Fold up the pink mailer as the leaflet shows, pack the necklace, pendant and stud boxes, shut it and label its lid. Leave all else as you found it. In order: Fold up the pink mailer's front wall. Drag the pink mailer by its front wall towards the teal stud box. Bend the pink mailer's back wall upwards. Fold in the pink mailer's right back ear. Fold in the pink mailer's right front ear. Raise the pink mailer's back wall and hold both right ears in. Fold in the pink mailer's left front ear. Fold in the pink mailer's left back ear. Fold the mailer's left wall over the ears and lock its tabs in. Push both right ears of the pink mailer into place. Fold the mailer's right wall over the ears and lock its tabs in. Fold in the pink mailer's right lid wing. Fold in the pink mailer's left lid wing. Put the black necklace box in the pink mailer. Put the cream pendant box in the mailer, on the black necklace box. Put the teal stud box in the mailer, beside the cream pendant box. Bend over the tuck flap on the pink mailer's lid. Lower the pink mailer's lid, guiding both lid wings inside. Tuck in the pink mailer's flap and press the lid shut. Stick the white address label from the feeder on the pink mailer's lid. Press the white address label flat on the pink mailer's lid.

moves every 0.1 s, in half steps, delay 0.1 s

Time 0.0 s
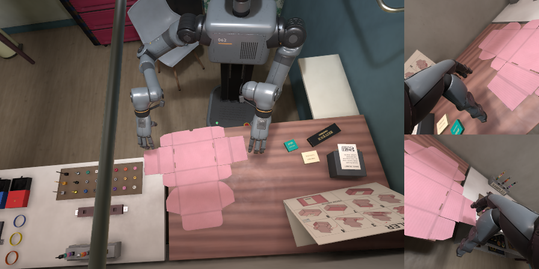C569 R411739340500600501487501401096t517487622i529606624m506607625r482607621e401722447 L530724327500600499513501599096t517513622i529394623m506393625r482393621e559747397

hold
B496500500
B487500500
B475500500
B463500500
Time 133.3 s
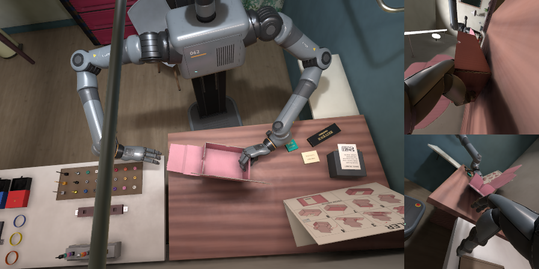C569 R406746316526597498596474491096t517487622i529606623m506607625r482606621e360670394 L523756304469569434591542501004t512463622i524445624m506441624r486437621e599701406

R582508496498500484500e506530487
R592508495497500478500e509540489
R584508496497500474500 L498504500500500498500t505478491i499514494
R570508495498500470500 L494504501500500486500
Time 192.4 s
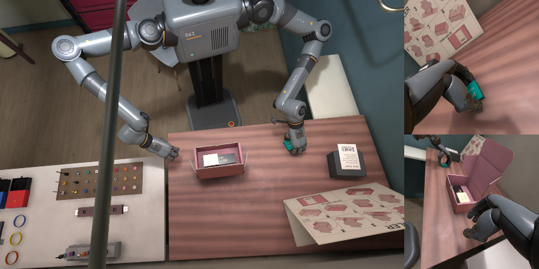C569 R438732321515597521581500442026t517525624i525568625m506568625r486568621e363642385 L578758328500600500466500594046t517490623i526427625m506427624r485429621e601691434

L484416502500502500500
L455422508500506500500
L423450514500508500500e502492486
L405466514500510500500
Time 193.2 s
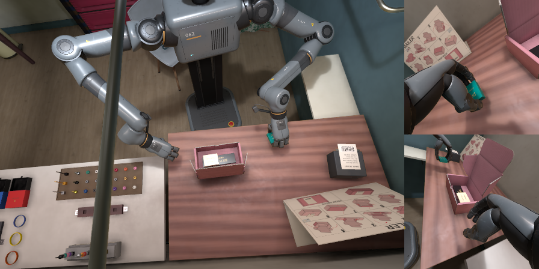C569 R438732321515597521581500442026t517525624i525568625m506568625r486568621e363642385 L551738332500600500475500597046t517490623i526427625m506427624r485429621e600690428

L398482509500510500500e467528446
L398486503500510500500e460528438
L399490497500508500500e451530434
L398494489502508500500e443530431
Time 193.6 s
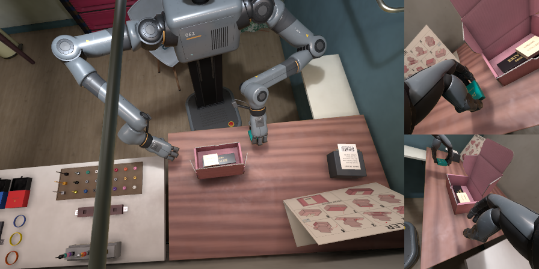C569 R438732321515597521581500442026t517525624i525568625m506568625r486568621e363641385 L529734333501600500483501598046t517490623i526427625m506427624r485429621e593697417

L399496482500506502500e437526431
L404498472500506502500e433518430
L414502456500506500500e433508432
L441506433e442496441
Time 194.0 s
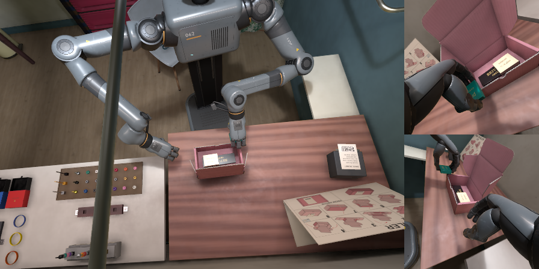C569 R438732321515597521581500442026t517525624i525568625m506568625r486568621e363642385 L504733328500600500488500599046t517490623i526427625m506427624r485429621e576703397

L472514419
L492536433
L500556456
L503564479
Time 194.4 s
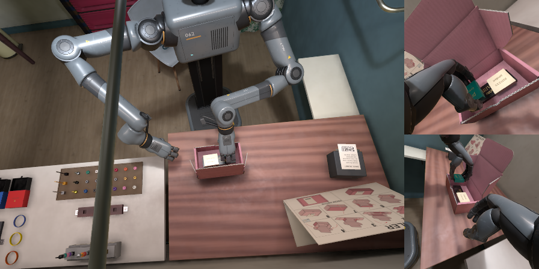C569 R438732321515597521581500442026t517525624i525568625m506568625r486568621e363642385 L498739313501600501489499599046t517490623i526427625m506427624r485429621e568703391

L503562496
L502552500
L502536500
L502518502e502500502
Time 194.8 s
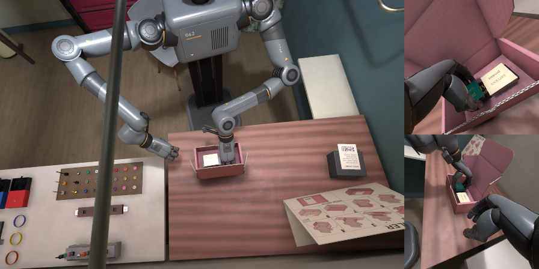C569 R438732321515597521581500442026t517525624i525568625m506568625r486568621e363642385 L498750311500600500489500599046t517490623i526427625m506427624r485429621e566705393

hold
hold
hold
hold
hold
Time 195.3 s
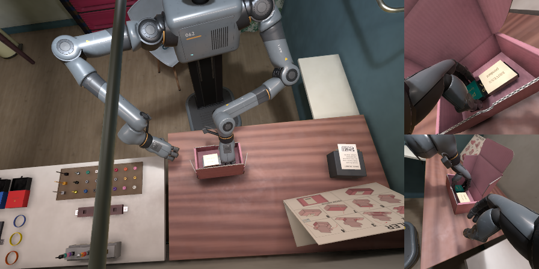C569 R438732321515597521581500442026t517525624i525568625m506568625r486568621e363642385 L498753312500600500489500599046t517490623i526427625m506427624r485429621e567705393

L502498500
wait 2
L500500500
hold
R502500500498498500500 Lt500495500i500503500m500501500
R508500501490490501500 Lt500498500i500501500r500501500
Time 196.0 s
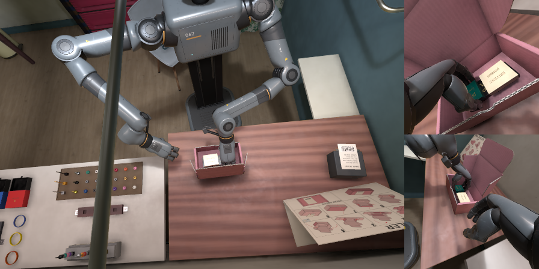C569 R438732321515597521581500442026t517525624i525568625m506568625r486568621e363642385 L498753311500600500489500599046t517490623i526427625m506427624r485429621e567705393

R516500502482480500500 Lt500501500i500499500m500499500r500499500
R520500501478476501500 Lt500501500i500499500m500498500r500498500
R518500500476478501500 L500492500498500500500t500502500i500498500m500497500r500497500
R518500500476478499500 L500456504492500499500t500503500i500497500m500497500r500497500
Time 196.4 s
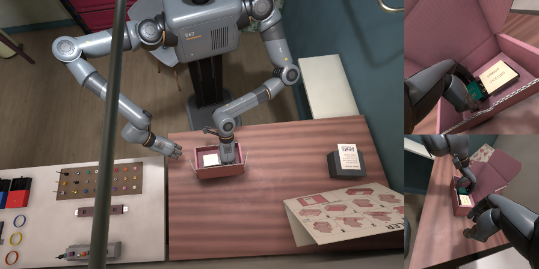C569 R441732321512599509589493454026t517525624i525568625m506568625r486568621e364642384 L498752311500600500489500599049t517492623i526426625m506426624r485428621e567705393

R520500501476476499500 L501418506486500498500t500505500i501493500m500493500r499493500
R518500502476476501500 L499400504484500498500t500502500i501491500m500492500r499489500e515478490
R518502502476476501500 L498398502482500498500t500498500m500493500e512476486
R518502502476476499500 L498400496482500498500t500496500e508476483
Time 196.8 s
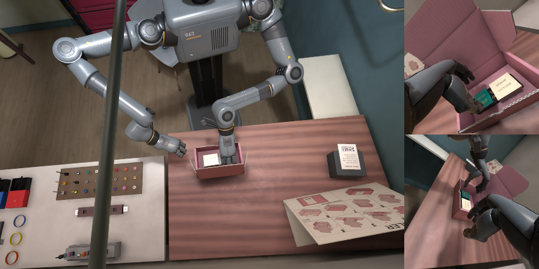C569 R446732320512599491596486476026t517525624i525568625m506568625r486568621e364643384 L498731312501599487489513598061t517495623i527417625m506417624r484417621e570701391

R518502500476476499500 L499402492484500498500e503474479
R520504500476478499500 L497398488484500498500e499472476
R528506500476478499500 L497400488483500496500e497470474
R537508503478476499500 L497402490483500496500e497468474
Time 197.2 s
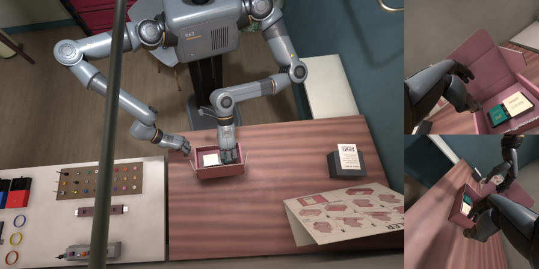C569 R451733320516595475598483496026t517525624i525568625m506568625r486568621e364645382 L498709309503597474489526596059t517492623i527416625m506416624r484415621e571695387

R545512504477476497500 L498402486482500498500e497466476
R553514503477476495500 L501408476484500498500
R553514503479478497500 L501418462486500498500
R534510502488486498500 L504454435490500499500
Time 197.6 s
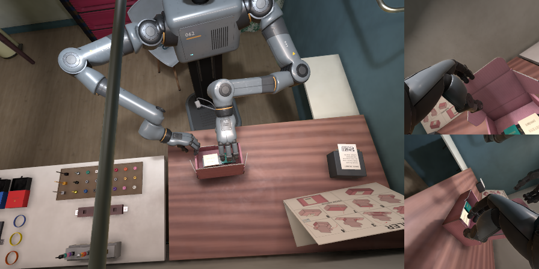C569 R460736320523590464597481515026t517525624i525568625m506568625r486568621e366649378 L498691305505593463490537592059t517492623i527416625m506416624r484415621e570689382

L508486416
L507502443
L503502479
hold
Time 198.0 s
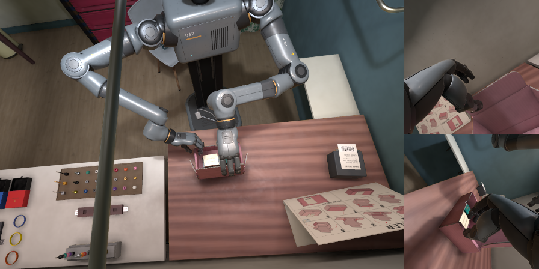C569 R463737320525589462596481520026t517525624i525568625m506568625r486568621e367651376 L499687292505592461490539591059t517492623i527416625m506416624r484415621e566685378

hold
L500502502
hold
hold
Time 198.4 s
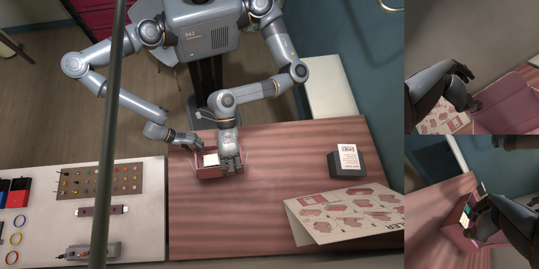C569 R463736320525589462596481520026t517525624i525568625m506568625r486568621e367651376 L499687292505592460490540591059t517492623i527416625m506416624r484415621e566685378

L498504500
hold
hold
hold
R499520494t500506500i500495500m500495500r501494500 L500512502498500500500t500494500i500505500m500505500r500505500e509502505
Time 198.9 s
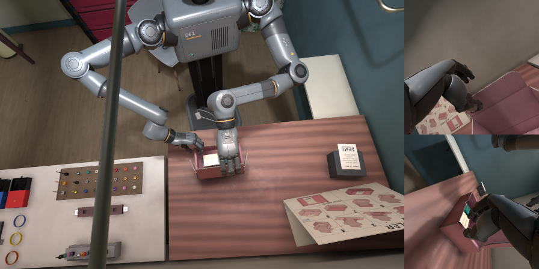C569 R463736320525589462596481520026t517525624i525568625m506568625r486568621e367651376 L499688292505592460490540591059t517492623i527416625m506416624r484415621e566685378

R499542490 L500526502494500501500
R500550488t500506500i499495500m500495500r501494500 L502532502494500499500t500494500m500505500r500505500
R500544488t500506500i499495500m500495500r501494500 L502532502494500499500t500496500i500505500m500505500r500505500
R501528494t500506500i499495500m500495500r501494500 L500532502494502499500t499496500i500505500m500505500r500505500
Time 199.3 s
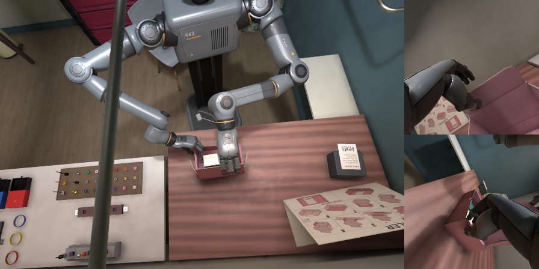C569 R463744318525589462596481520016t517530624i525563625m506563625r486563621e368656373 L499692292505590458490543590049t517486623i527420625m506421624r484420621e568687380

Rt500506500i499494500m500495500r501494500 L500530502494502501500t499496500i499505500m500504500r500505500
Rt500500499i499494500m500495500 L500516502496500500500t500496500i499506500m500504500r500505500
Rm500497500r500499499 Lt500496500i499506500m500504500r500506500
Rt501511497i500496498m500499499r500497499 Lt500496500i499506500m500504500r501506500
